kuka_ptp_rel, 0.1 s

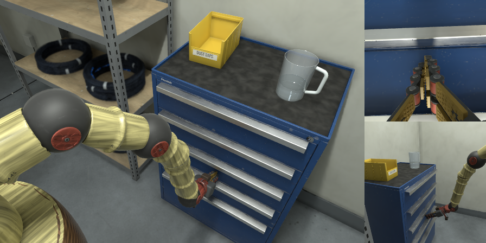R joints 23 78 40 48 -28 -44 7, 749 -205 39, 82 0 -57, -1 100 0, 0. Torso joints 264. Camera 56 -466 1081, 61 38 -70, 54 -84 1

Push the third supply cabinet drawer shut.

PTP_REL {A1 0.81, A2 -1.41, A3 1.39, A4 1.66, A5 -0.43, A6 -1.50, A7 -0.49}
GRIP(40.0)
